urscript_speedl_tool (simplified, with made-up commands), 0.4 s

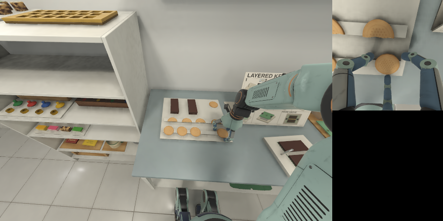R 320 553 308, 0 100 0, 87 0 -50, 71, tips 0 -43 147, 38 22 147, -38 22 147. Base. Camera 1400, 0 76 64, 100 0 0

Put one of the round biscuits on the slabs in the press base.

speedl(in_tool([0.001, 0.000, 0.001, 0.00, 0.00, 0.00]), a=5)
rq_move(152)
set_thumb([0.000, 0.011, -0.003])
set_index([-0.012, -0.007, -0.002])
set_middle([0.013, -0.008, -0.003])
set_base([0.000, 0.000, 0.000])
